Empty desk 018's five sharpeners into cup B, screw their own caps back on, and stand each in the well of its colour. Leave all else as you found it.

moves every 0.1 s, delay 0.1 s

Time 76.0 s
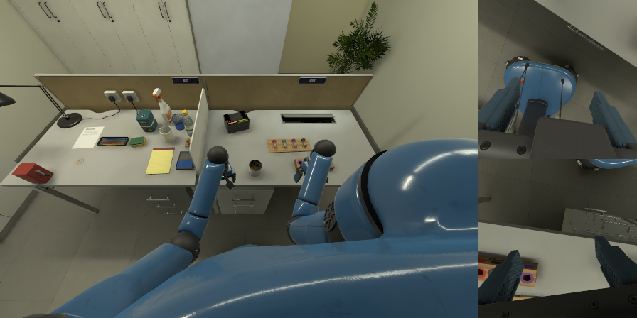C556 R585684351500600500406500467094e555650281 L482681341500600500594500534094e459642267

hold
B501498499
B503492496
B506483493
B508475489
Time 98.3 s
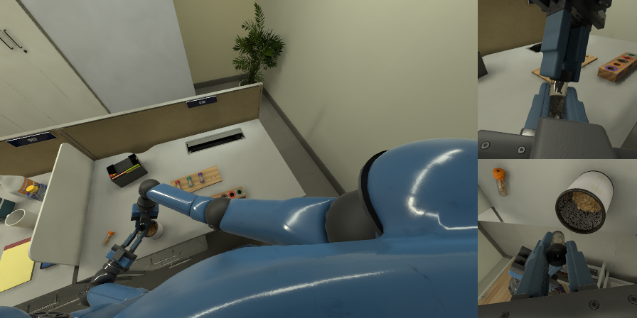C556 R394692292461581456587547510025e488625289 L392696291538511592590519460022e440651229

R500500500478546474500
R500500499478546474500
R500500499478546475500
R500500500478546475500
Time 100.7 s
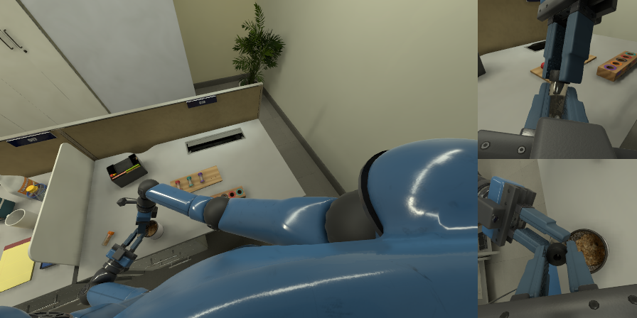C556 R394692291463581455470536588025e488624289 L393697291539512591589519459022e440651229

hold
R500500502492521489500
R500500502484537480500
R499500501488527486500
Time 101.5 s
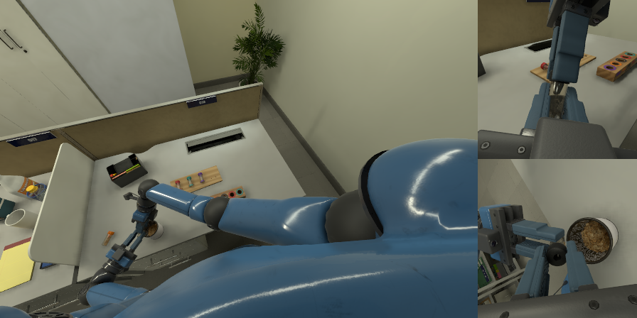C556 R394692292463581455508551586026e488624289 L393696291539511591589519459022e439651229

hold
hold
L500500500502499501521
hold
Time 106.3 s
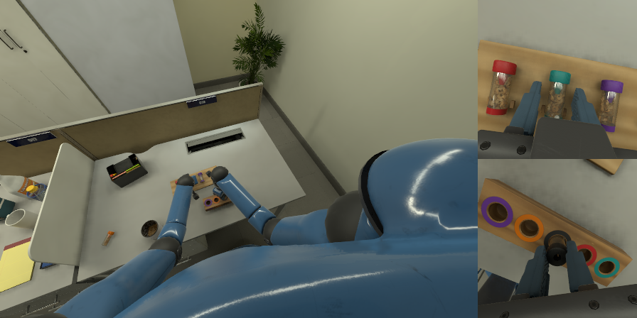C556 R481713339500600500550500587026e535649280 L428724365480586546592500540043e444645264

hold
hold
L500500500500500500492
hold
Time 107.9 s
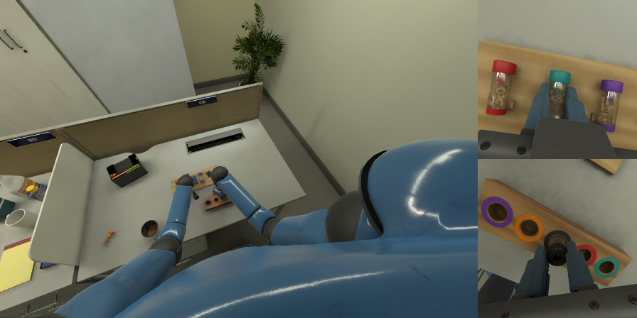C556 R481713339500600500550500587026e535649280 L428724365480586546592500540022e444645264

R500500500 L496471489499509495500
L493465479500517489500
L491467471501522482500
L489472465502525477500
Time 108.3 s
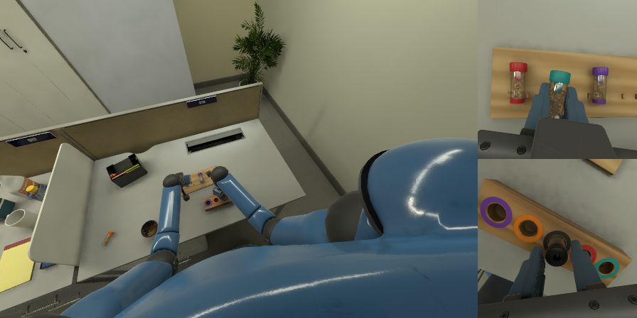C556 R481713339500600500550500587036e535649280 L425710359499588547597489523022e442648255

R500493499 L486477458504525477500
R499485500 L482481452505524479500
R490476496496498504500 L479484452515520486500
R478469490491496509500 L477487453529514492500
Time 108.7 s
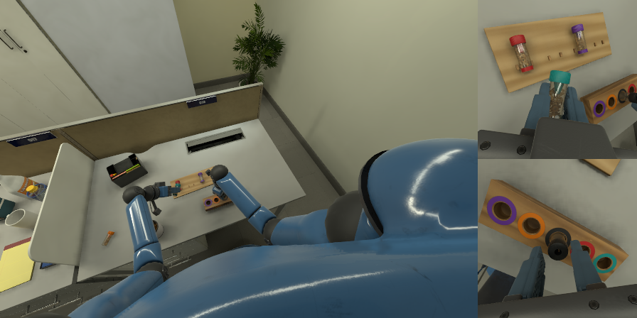C556 R480708338499600499550501587036e535650279 L418700340543577547590459485022e437649246

R464467483489495512500 L475491453537509498500
R452469478489494512500 L473493453539505503500
R446473476490494511500 L471495452538501508500
R444477476490495510500 L470498451535498511500
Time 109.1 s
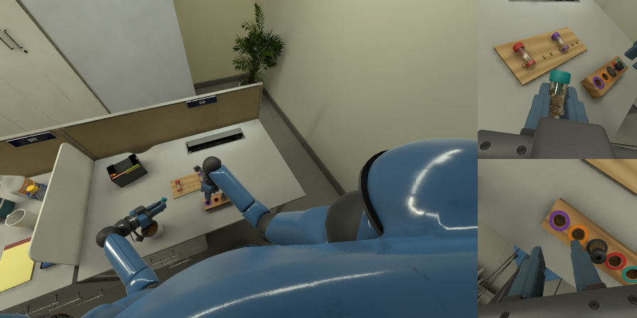C556 R459693329481596481539525589036e527647285 L405696316550539577587482453022e442652232

R444480476491496509500 L471500452530496513500
R443481475492496509500 L472501453526495513500
R443484474493496509500 L478501463519496510500
R443486474493496508500 L485500475511497506500
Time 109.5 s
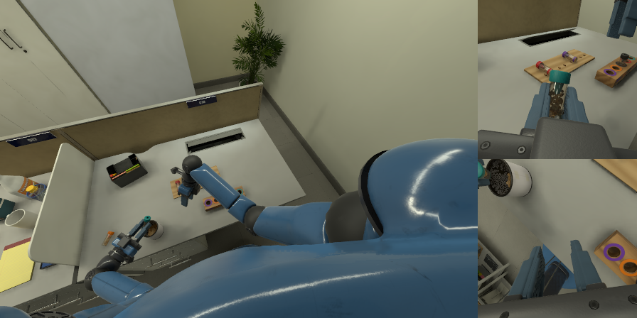C556 R438686319472591469529539587036e519643288 L395696298541516590589513457022e442652230

R442488474494497507500 L492501487505498503500
R443491473495498506500 L498501496
R445497473495498505500
R448502474496498505500
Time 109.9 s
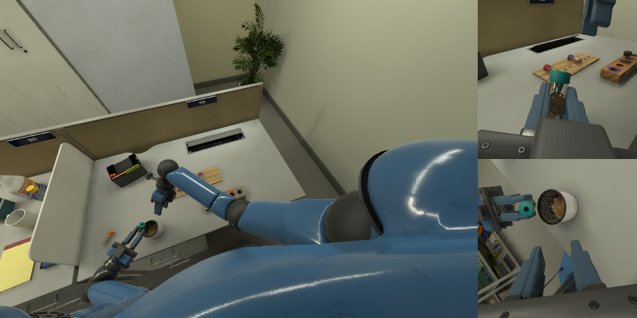C556 R412681307465584459521549584036e504636291 L392696293538511592590520460022e439651230

R461506478497499504500
R477509485
R490508493
R497503498500500501500
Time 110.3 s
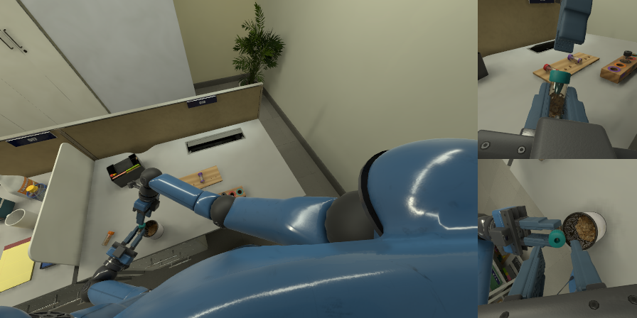C556 R398684299463581455517553583036e492627292 L392696293538511592590520460022e440651230

hold
hold
hold
hold
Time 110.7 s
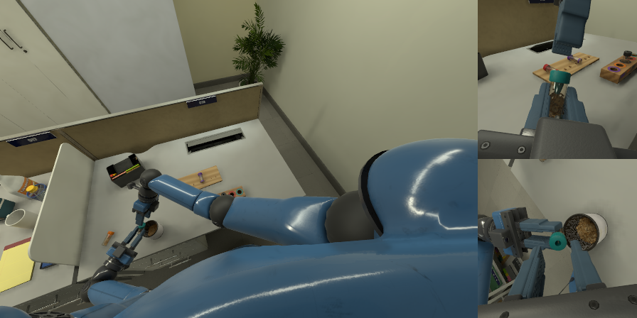C556 R397684299462581455517554583036e491626291 L392696293538511592590520460022e439651230

hold
hold
hold
hold
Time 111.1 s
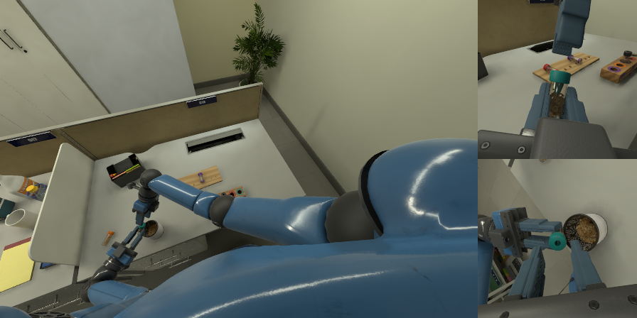C556 R397684299462581455517554583036e491626291 L392696293538511592590520460022e439651230

R498506497499502499500
R495511494498504498500
R493513492498503498500
R493513493498502498500
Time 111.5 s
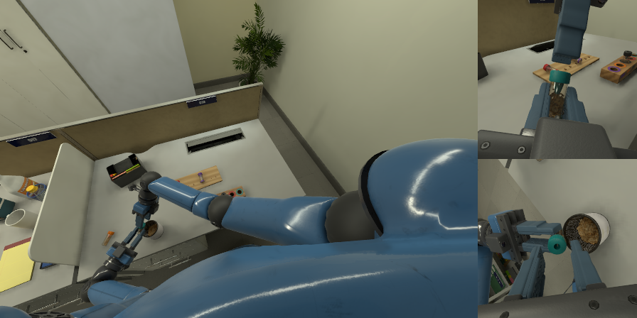C556 R396688297462581455521555581036e490626291 L392696293538511592590520460022e439651230

R494511494499502499500
R496508495500501500492
R499505497
hold
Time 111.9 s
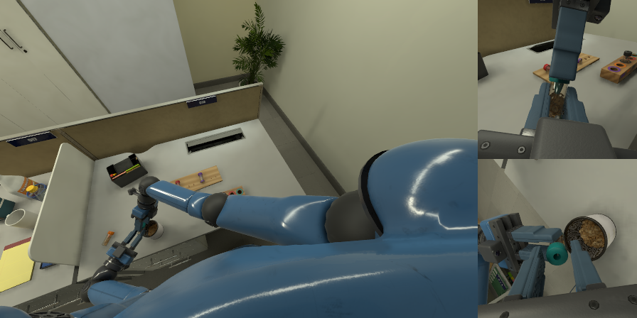C556 R394692294462581455523556580036e486622291 L392696293538511592590520460022e439651230

R500499500500500500492
hold
R500500500500500500492
hold
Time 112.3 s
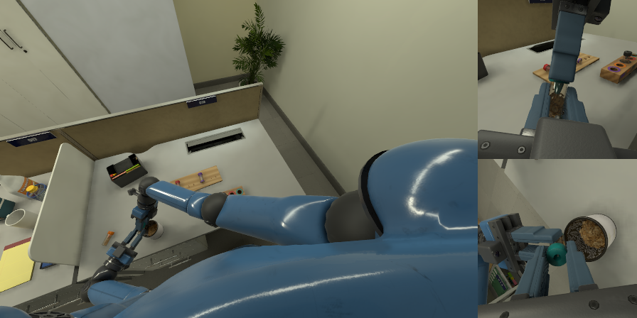C556 R393692294462581455523556580026e486621291 L392696293538511592590520460022e439651230

R500499500500500500492
hold
hold
hold
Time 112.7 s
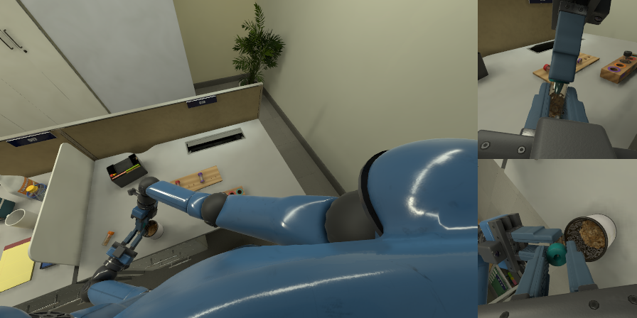C556 R393692294462581455523556580025e486621291 L392696293538511592590520461022e439651230

R500500500
hold
hold
hold
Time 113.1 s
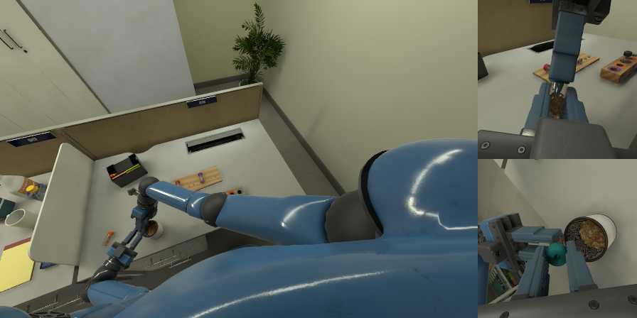C556 R393692294462581455523556580025e486621291 L392696293538511592590520461022e439651230

hold
R500500500505490506500
R501500500510478513500
R501500500516466519500 L500500500500501500500
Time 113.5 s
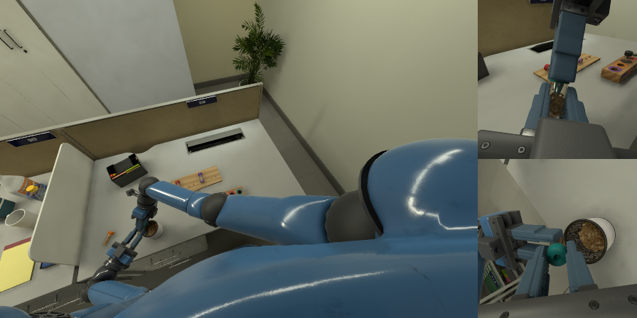C556 R393692294462581455511553584025e486621291 L392696293537511592590520461022e439651230

R501500500520457524500 L500499500
R501500500521454525500
R501500500522454526500
R501500500522454526500
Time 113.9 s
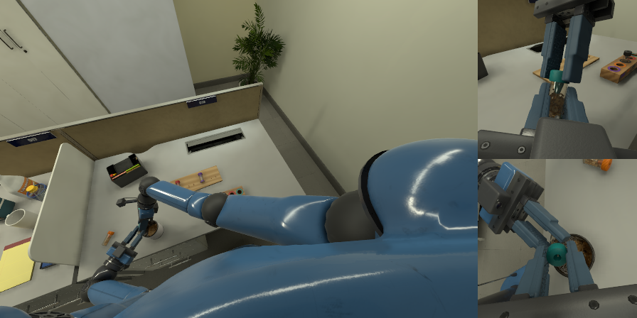C556 R394692295462581455442518580025e486622291 L392696293538511592590520460022e439651230

R500500500522453525500
R500500500522453525500
R501500500522454526500
R501500500522454526500
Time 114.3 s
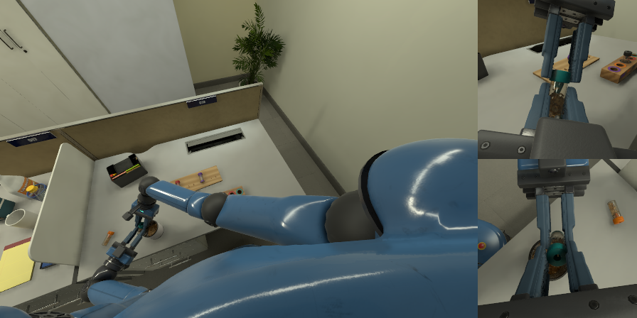C556 R393692295462581455407468520025e486621291 L392696293538511592590520460022e439651230

R500500500522454526500
R500500500522453526500
R500500500522454525500
R500500500522454526500
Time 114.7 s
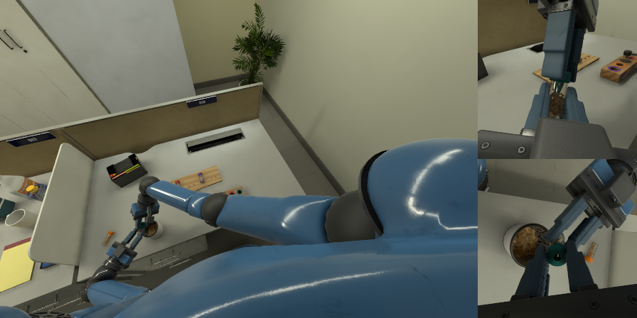C556 R393692295462581454441441445025e486622291 L392696293538511592589520460022e439651230

R501500500522454526500
R501499500522454526500
R500499500522453526500
R500500500522454526500
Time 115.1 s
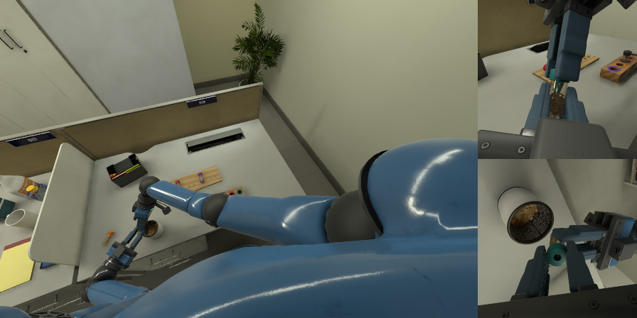C556 R394692295462581455517458411025e487622291 L392696293538511592589520460022e439651230

R500500500522454526500
R501500500522454526500
R501499500522454526500
R501499500522454526500
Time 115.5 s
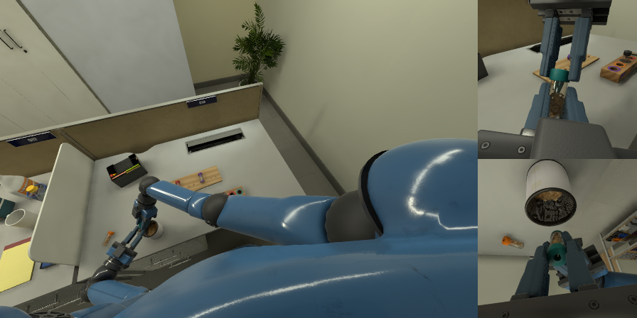C556 R394692295462581455581506442025e487622291 L392696293538511592589520460022e439651230

R500500500522453526500
R500500500521453526500
R500499500521456525500
R501497501517464520500
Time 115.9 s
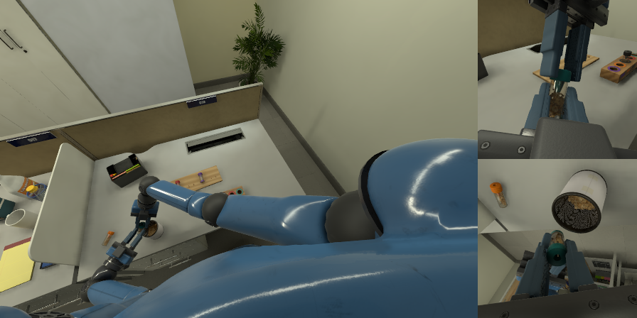C556 R394692295462581454586549515025e486622291 L392696293538511592589520460022e439651230

R503495502513472515500
R505491505510479512500
R506488506507485509500 L501500499500500499500
R506488506503492505500 L502500499497499493500
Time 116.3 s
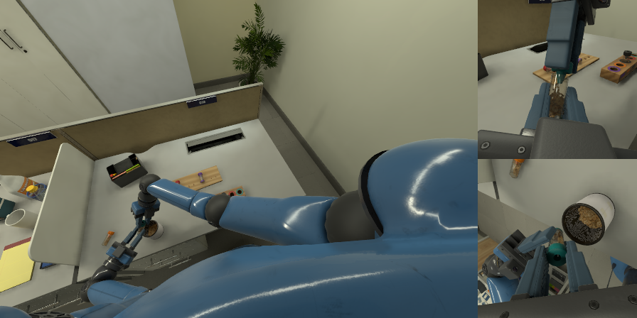C556 R395689296462581455559559555025e488624291 L392696293538511592590520460022e439651230

R505491505501497501500 L503500499493498484500
R502494503 L506500497489497472500
L509501496484496462500
L511502495482495457500
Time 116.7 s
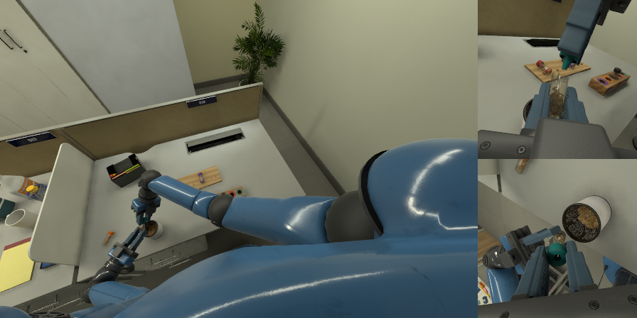C556 R397686298463581455555559559025e490626291 L394696292538511592592485464022e440651229

L510503495481495454500
L509504496481495454500
L508505497481495454500
R500500500 L506504498480494454500
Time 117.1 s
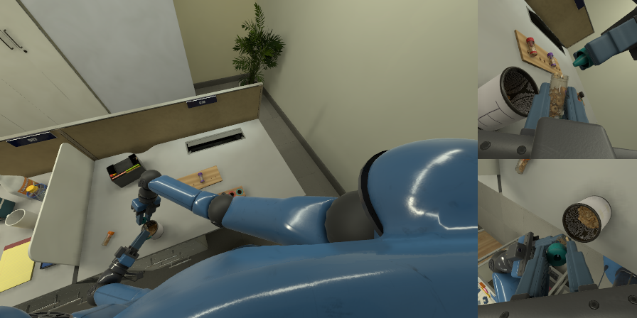C556 R397686298463581455555559559025e490626292 L398698290538511592559421484022e444652229

L504503499480494454500
L502502500481495454500
L500502501481495453500
L498501502480494453500
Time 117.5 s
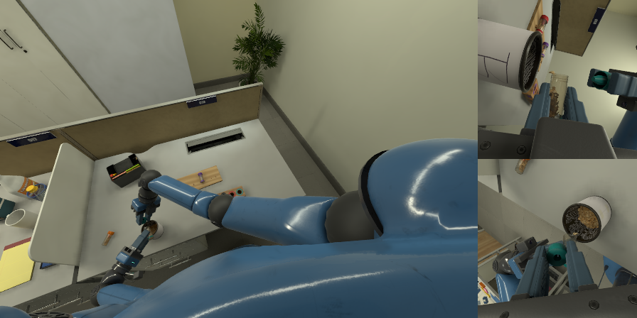C556 R397686298463581455555559559025e490626292 L400700290538511592492401515022e445652229

L496500503480494454500
L495499503481495455500
L494500503483495458500
L495500503487496468500
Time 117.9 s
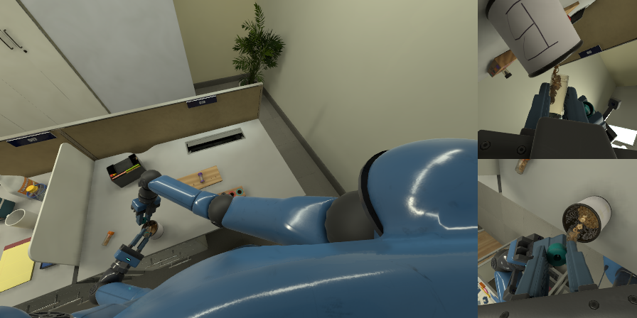C556 R397686298463581455555559559025e490626292 L398700291538511592431438537022e443652229

L497500502492497480500
L499500501496499490500
hold
hold
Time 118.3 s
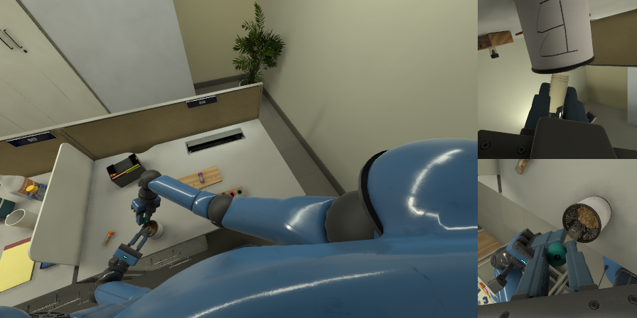C556 R397686298463581455555559559025e490626292 L397700292539511592416463540022e441652229

hold
hold
hold
hold
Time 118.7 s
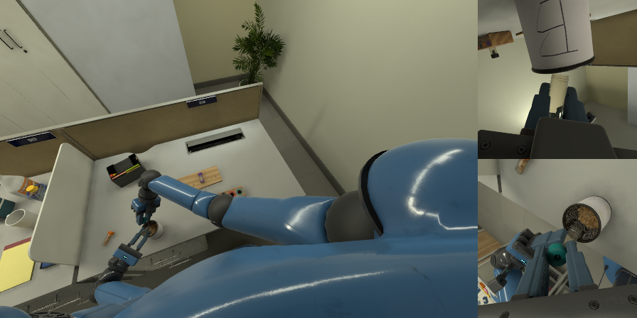C556 R397686298463581455555559559025e490626292 L397700292539511592416463540022e441652229

hold
hold
L501499499503501507500
L503499498506502516500
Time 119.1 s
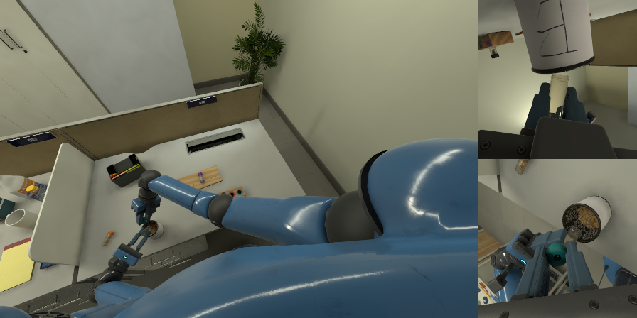C556 R397686298463581455555559559025e490626292 L397700292539511592417461540022e441652229

L505499497511503528500
L506500497516504538500
L506500497519505544500
L505499497520506547500
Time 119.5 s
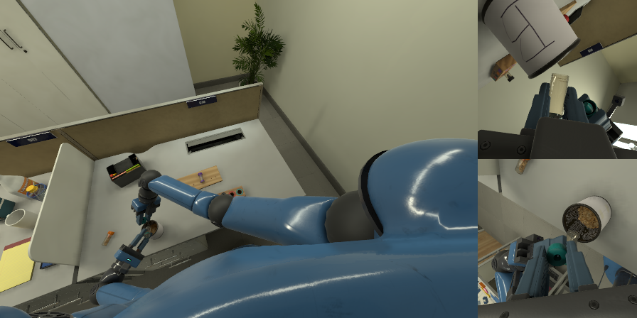C556 R397686298463581455555559559025e490626292 L399700291538511592448421531022e444652229

L502499498520506547500
L501498499520506547500
L499497499520506547500
L496497500519505547500
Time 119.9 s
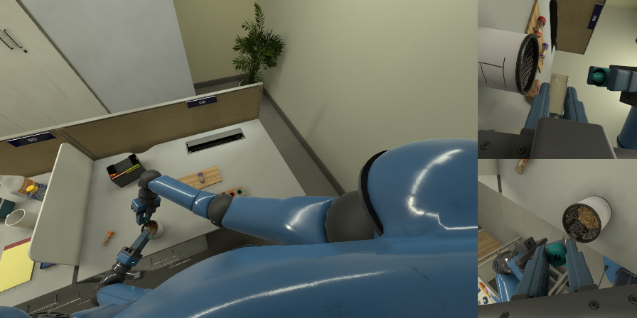C556 R397686298463581455555559559025e490626292 L400699290538511592518402504022e445652229

L494496502520505547500
L493495503520506547500
L491495504519505546500
L491496504518505543500
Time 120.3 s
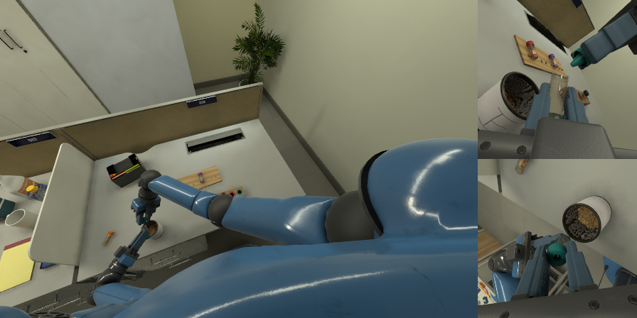C556 R397686298463581455555559559025e490626292 L397697291538511592577441475022e443652229

R496502500 L494497503513504532500
R494505499 L496498502508502520500
R497507495 L498499501504501510500
R501509492
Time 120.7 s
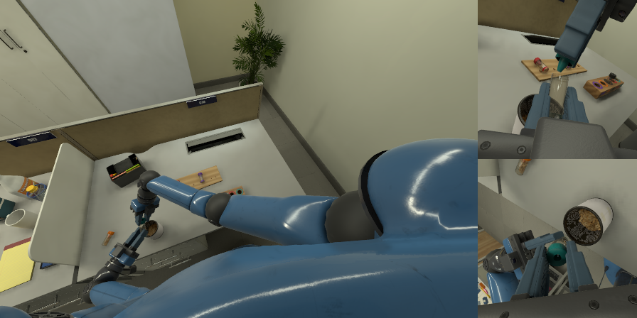C556 R395687298463581455555559559025e489624292 L394696292538511592592484464022e441652229

R501508493 L500500500
R499505496 L500500500501500500500
R496503499 L500500500501500501500
R495502501 L499500500501500504500
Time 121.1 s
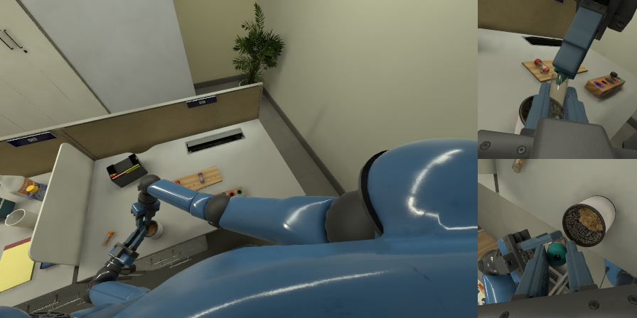C556 R395690295462581455555559559025e488624291 L394696292538510592592485463022e441652229

R496502500 L498500501505501512500
R497504498500501500500 L497500502508503519500
R498504497499505498500 L498499501508503519500
R499503497496511495500 L498499501507502516500
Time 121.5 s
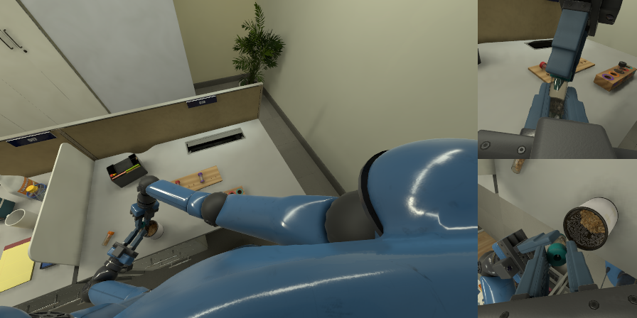C556 R394692295463581454556559558025e486621292 L392697293538511592592507461022e440651229

R500502498488525487500 L499499501504501510500
R501501499481539478500 L501499501502501504500
R501501499478545474500
R501501499478546474500
